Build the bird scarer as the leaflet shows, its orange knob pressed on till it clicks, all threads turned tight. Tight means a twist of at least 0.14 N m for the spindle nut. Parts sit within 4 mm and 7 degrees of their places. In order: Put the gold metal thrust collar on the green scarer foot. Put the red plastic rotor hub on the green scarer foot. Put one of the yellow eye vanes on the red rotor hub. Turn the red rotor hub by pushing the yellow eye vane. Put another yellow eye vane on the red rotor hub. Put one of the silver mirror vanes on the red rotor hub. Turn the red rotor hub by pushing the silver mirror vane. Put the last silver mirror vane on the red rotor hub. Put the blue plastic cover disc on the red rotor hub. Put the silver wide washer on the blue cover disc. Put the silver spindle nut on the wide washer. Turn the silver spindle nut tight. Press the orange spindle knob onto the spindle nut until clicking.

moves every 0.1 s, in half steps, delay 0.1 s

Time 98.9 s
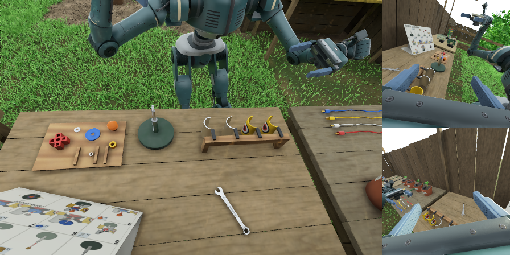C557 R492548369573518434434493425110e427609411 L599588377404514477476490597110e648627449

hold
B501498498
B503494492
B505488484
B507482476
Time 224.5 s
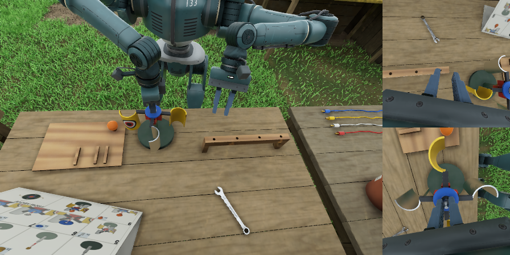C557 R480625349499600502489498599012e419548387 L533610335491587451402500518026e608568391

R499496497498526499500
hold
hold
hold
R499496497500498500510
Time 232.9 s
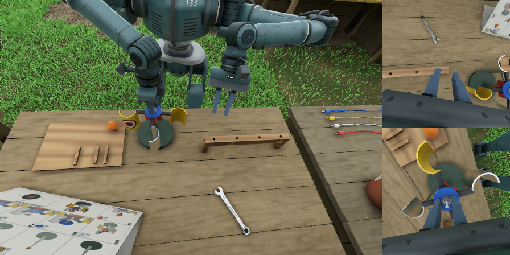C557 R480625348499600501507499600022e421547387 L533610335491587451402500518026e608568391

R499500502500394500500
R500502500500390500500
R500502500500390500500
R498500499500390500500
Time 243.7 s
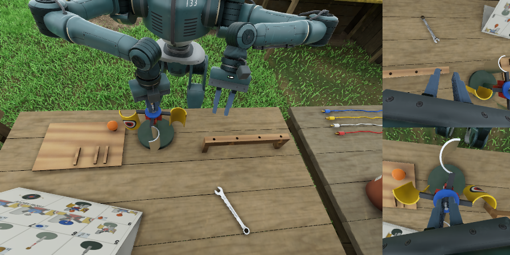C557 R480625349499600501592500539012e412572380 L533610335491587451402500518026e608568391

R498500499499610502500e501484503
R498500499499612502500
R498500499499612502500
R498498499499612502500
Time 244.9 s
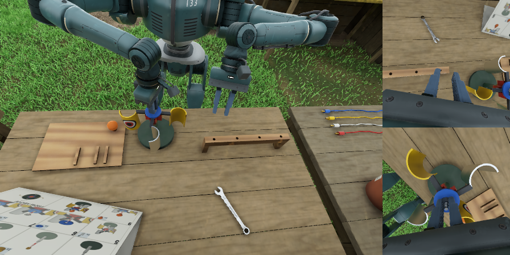C557 R481626348500600501460501408012e413564382 L533610335491587451402500518026e608568391

R496498503501612503500
R496498503501612503500e508476506
R496498503501612503500
R496498503500612500500
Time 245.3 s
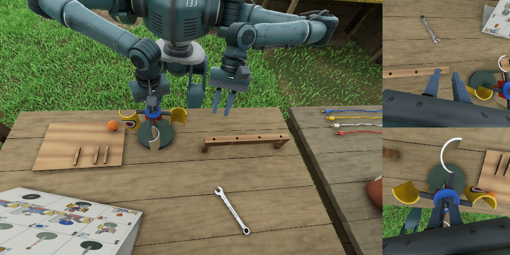C557 R480626348500600501406500466012e414561383 L533611335491587451402500518026e608568391

R496498503500610500500
R498498504502610501500
R499496502502612501500e514472507
R499496502502612501500
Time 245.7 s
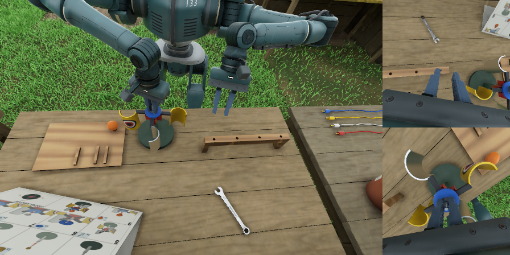C557 R480626348500600501410499543012e415557384 L533610335491587451402500518026e608568391

R499496502500612500500
R500500500500486500500
hold
hold
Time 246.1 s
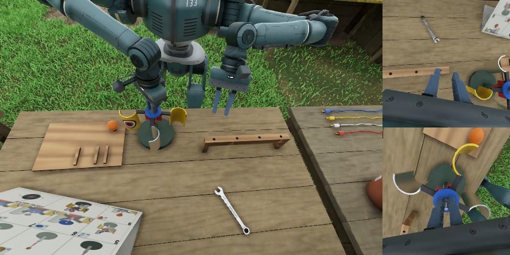C557 R480626348500600501426499567012e417553385 L533610335491587451402500518026e608568391

hold
hold
R500500500500510500500
R500500500500520500500
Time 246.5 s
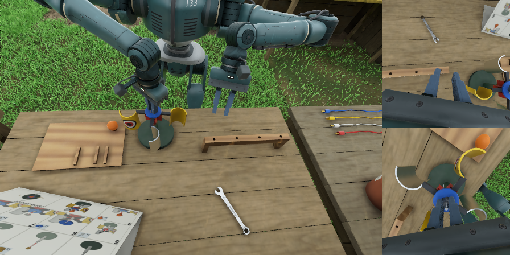C557 R480626348500600501424499565012e416554384 L533610335491587451402500518026e608568391

R500500500500516500500
hold
hold
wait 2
R500500500500516500500
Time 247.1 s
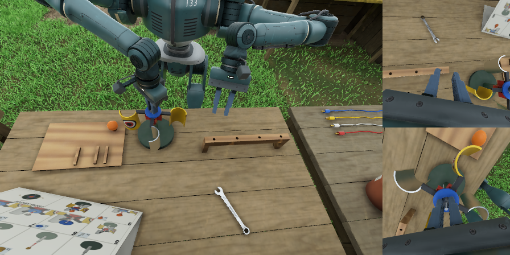C557 R480626348500600501429499570012e416554385 L533610335491587451402500518026e608568391

R500500500500526500500
R500500500500522500500
hold
hold
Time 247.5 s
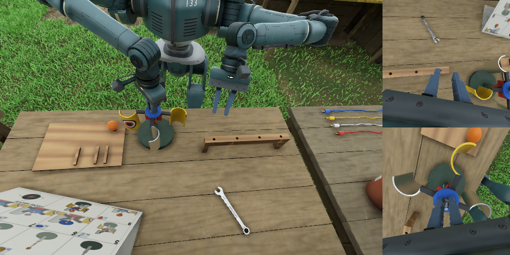C557 R480626348500600501437499578012e417553385 L533610335491587451402500518026e608568391

hold
hold
R500500500500502500512
hold
hold
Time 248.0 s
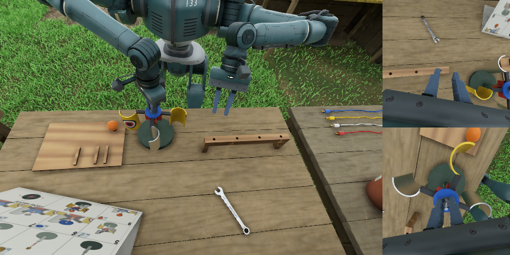C557 R480626348500600501438499579018e417553385 L533610335491587451402500518026e608568391

hold
R500490500
R500474500
R496456503498496499534
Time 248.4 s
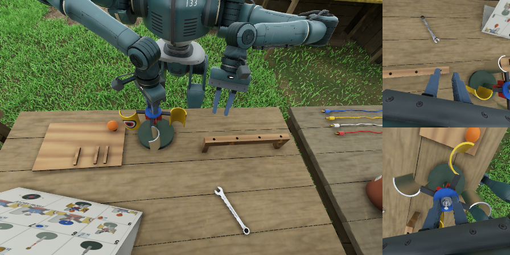C557 R480625348500600501439499579024e417553385 L533610335491587451402500518026e608568391

R488446510496490500500
R476456519493482501500
R463480528490472502500
R457498531488464501500
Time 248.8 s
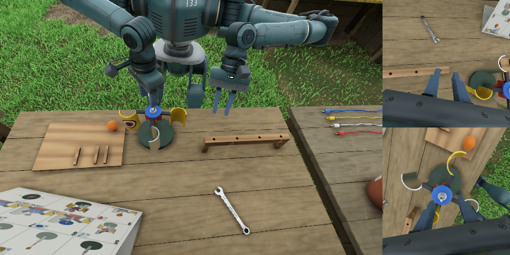C557 R476615351499600497431502573051e413549389 L533610335491587451402500518026e608568391

R455504535487462502500e444492534
R455504535487464502500
R457506531487464502500
R458510525488462501500
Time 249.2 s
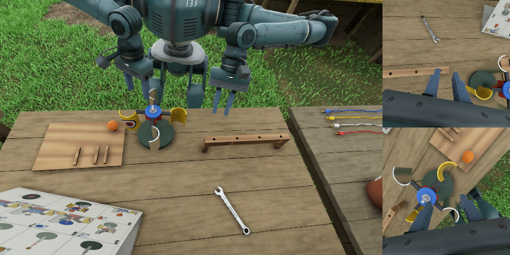C557 R467616358501599487414507551058e401547396 L533610335491587451402500518026e608568391

R458514521488462501500
R459518514487464502500
R461522506487464502500
R462528498487464502500
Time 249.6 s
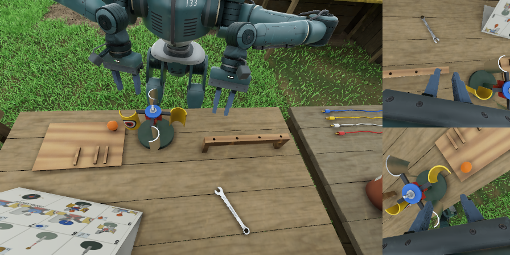C557 R458619362504598479404510525058e389551403 L533610335491587451402500518026e608568391

R464532495487462502500
R465534489487462502500
R467538481487464502500e468530522
R467540476487464502500
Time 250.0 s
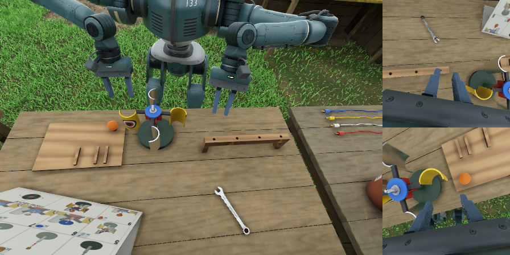C557 R451626360510595472401510497058e380558408 L533610335491587451402500518026e608568391

R468542474487464502500
R466544473486464502500
R469544473486462502500
R470542475487462502500
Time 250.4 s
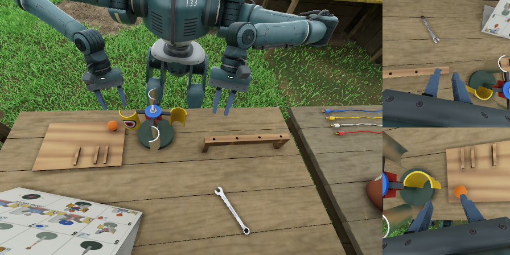C557 R444635354518593467405507469058e374565413 L533610335491587451402500518026e608568391

R470542475487464502500
R474544480486464502500
R484546487488466501500
R494540495490474502500e496514503
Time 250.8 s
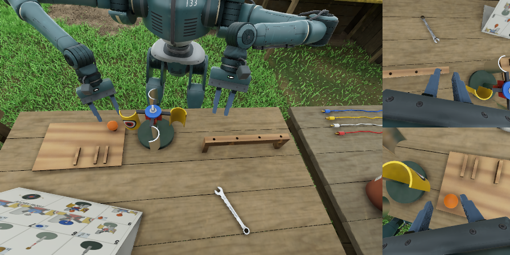C557 R439644350526590464417502445058e370572416 L533610335491587451402500518026e608568391

R501528498493482501500
R503514499496490500500
hold
hold
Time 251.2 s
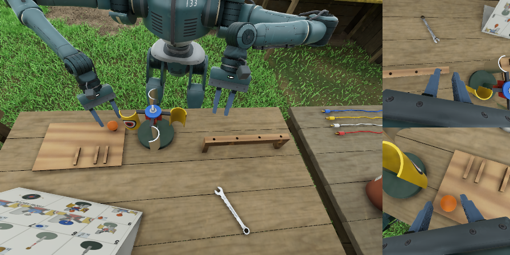C557 R439649349531588464424500435058e369575417 L533610335491587451402500518026e608568391

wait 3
R499510497502500501500
R500520496
R502528496
R501532498
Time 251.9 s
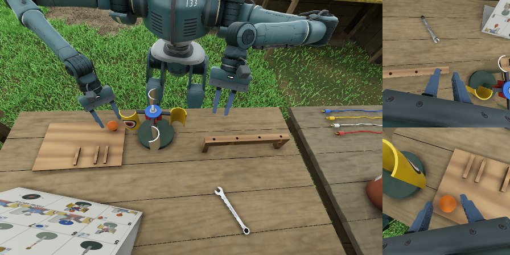C557 R439651349530588464424500435058e370575416 L533610335491587451402500518026e608568391

R500534500
R498532499500502500500e500528496
R500526500
R500520500
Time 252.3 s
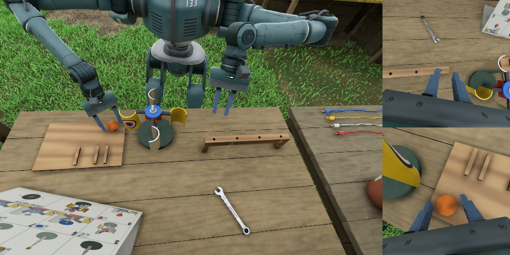C557 R439658348530588464423500436058e370579414 L533610335491587451402500518026e608568391

R500510500
hold
hold
R500500500500500500460
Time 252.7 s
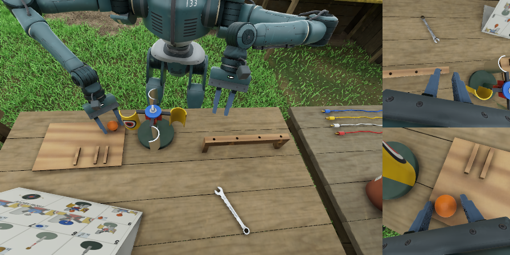C557 R439661348530588464423500436058e370581413 L533610335491587451402500518026e608568391

R500500500500500500460
R500500500500500500460
R500500500500500500460
R500500500500500500460
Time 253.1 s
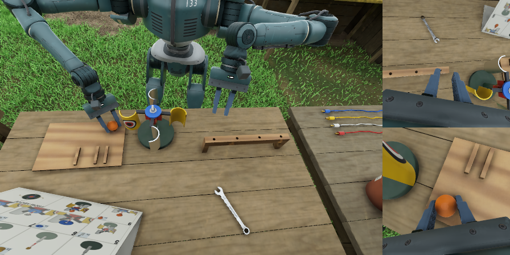C557 R439661348530588464423500436039e370581413 L533610335491587451402500518026e608568391

hold
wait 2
R502486501
R506468505
R520446522500506500500
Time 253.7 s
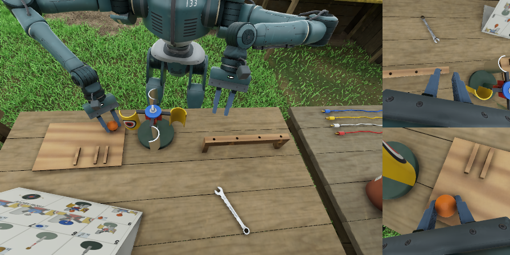C557 R439660348530588464423500436038e370581414 L533610335491587451402500518026e608568391

R535430536500510500500
R542420545500512500500
R546416546501512498500e502462505
R546416546501514498500
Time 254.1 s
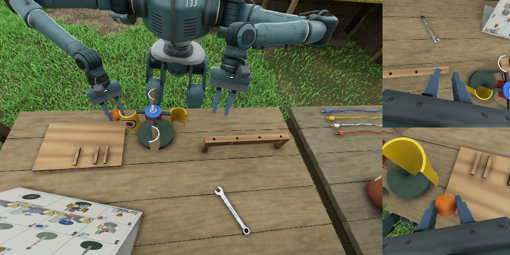C557 R445646355528588462419500441038e369577416 L533610335491587451402500518026e608568391

R549416544500514500500
R558420532500514500500
R567424515501514498500
R574434487503514499500e565438439
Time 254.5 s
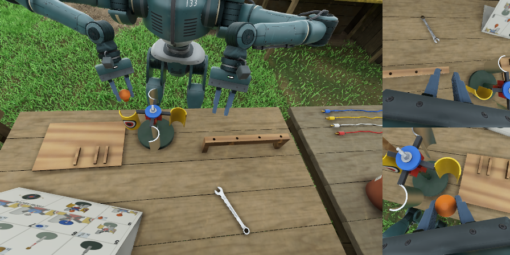C557 R455629364523588459414499449038e373567414 L533610335491587451402500518026e608568391

R578446466500514500500
R577458457500512500500
R568468456498510499500
R549478467498508499500
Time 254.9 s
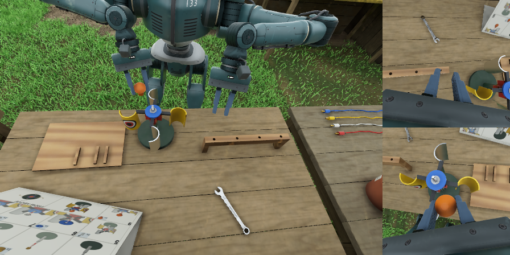C557 R471617359519588457409500458038e388556400 L533610335491587451402500518026e608568391

R529488479
R514494491500502500500
hold
hold
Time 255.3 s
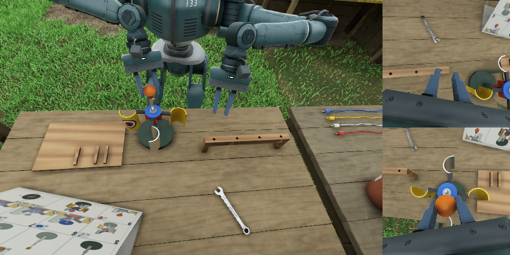C557 R478614354517588456407500462038e396554395 L533610335491587451402500518026e608568391

hold
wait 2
R502502492
R504504484
R508508472
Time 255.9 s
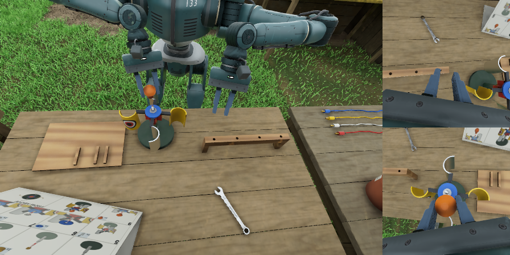C557 R478614354517588456407499462038e396554395 L533610335491587451402500518026e608568391

R510510467e516504486
R510508472e514500490
R507504481
R502502492
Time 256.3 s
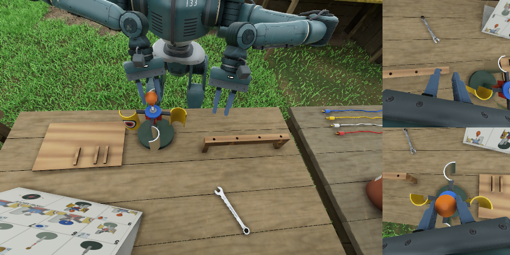C557 R480615348517588457407500462038e399555392 L533610335491587451402500518026e608568391

hold
hold
hold
R500500500
R500504500
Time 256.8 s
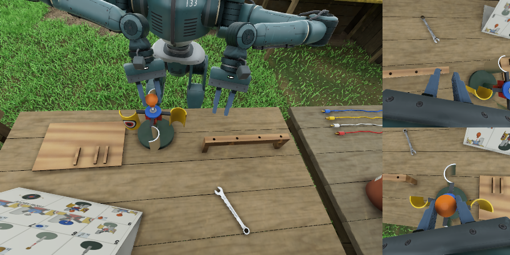C557 R481616347517588457407500462038e399555392 L533610335491587451402500518026e608568391

R500506500
R500508500
R500508500
R502510501
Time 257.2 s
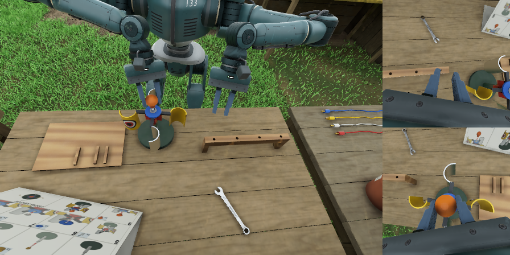C557 R481617347517588457407500462038e399555392 L533610335491587451402500518026e608568391

R502510501
R500512500
R500510500
R500508500
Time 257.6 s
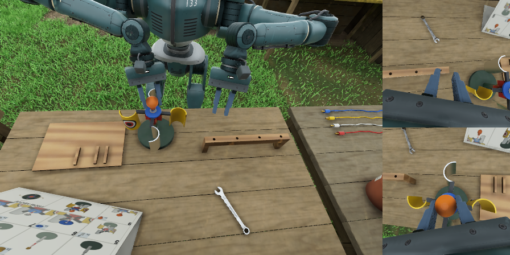C557 R481619347517588457407500462038e400556391 L533610335491587451402500518026e608568391

R500506500
R500506500
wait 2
R500510500
R500516500
R500522500
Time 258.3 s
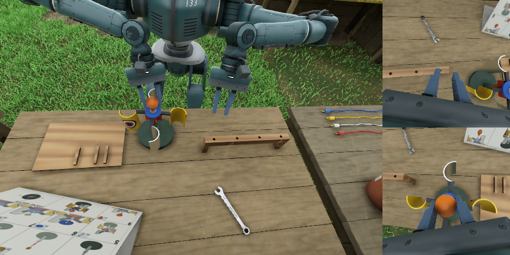C557 R481619347518588456407499462038e400557391 L533610335491587451402500518026e608568391

R500528500
R498532499
R498538499
hold
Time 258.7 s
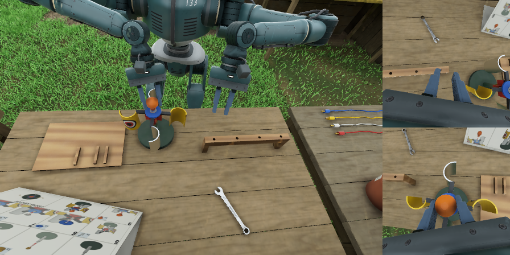C557 R481620347518587454407499462038e400557391 L533610336491587451402500518026e608568391

hold
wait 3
R500526500
R500516500
R500506500
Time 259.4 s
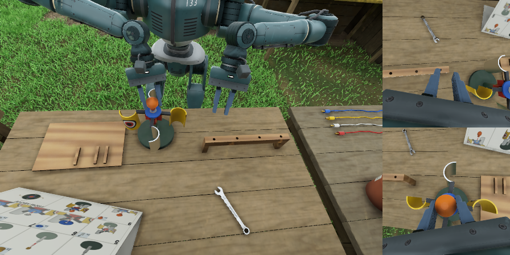C557 R481620347518587454407499462038e399557391 L533610335491587451402500518026e608568391

R500498500
R500496500
hold
hold
hold
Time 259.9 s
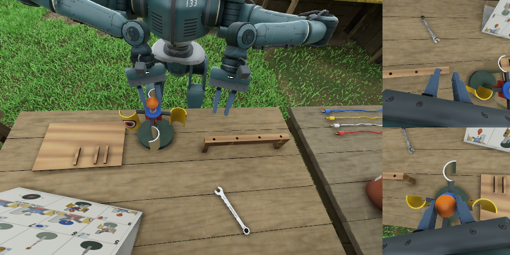C557 R481620347517588457407499462038e400557391 L533610335491587451402500518026e608568391

hold
R500500500
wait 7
R500500500500500500520
hold
hold
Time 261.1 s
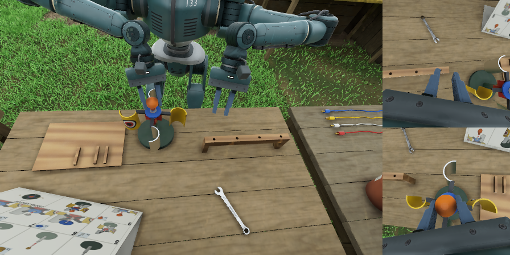C557 R481620347517588456407499462040e400557391 L533610335491587451402500518026e608568391

hold
hold
hold
R499498502
R497486505
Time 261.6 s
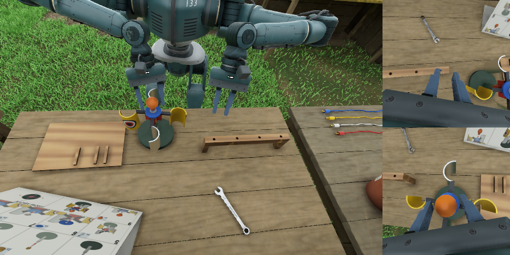C557 R481620347517588456407499462058e400557391 L533610335491587451402500518026e608568391

R495470513
R492456523
R488448532
R481446544
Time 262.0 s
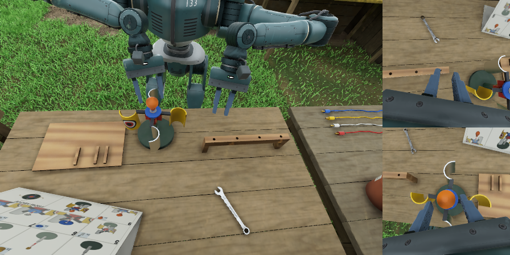C557 R479613350517588456407499462058e398555393 L533610335491587451402500518026e608568391

R478450556
R476458560
R478468554
R485480542501500498500e481486528
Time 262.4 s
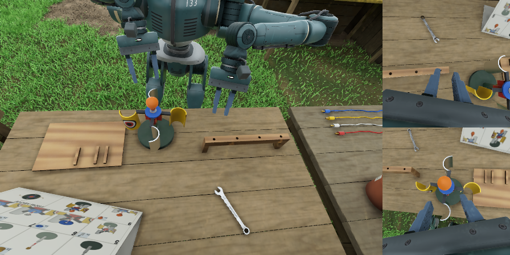C557 R474603362517588456407499462058e392550400 L533610335491587451402500518026e608568391

R491488527
R494494511
hold
hold
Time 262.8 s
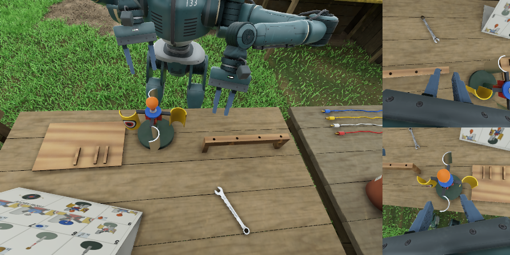C557 R473600367518588456407500462058e389548405 L533610335491587451402500518026e608568391

hold
hold
hold
hold
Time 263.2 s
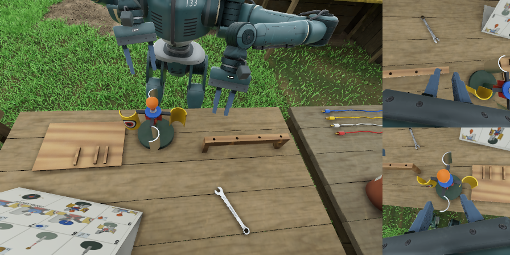C557 R473600366518588456407500462058e389548405 L533610335491587451402500518026e608568391

hold
hold
hold
hold
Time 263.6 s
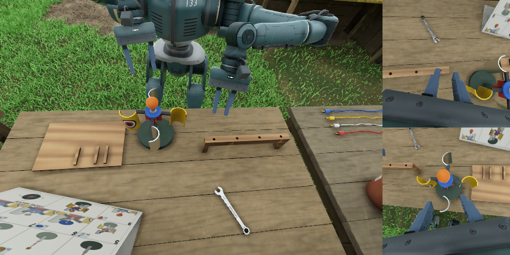C557 R473601366518588456407500462058e389548405 L533610335491587451402500518026e608568391

done
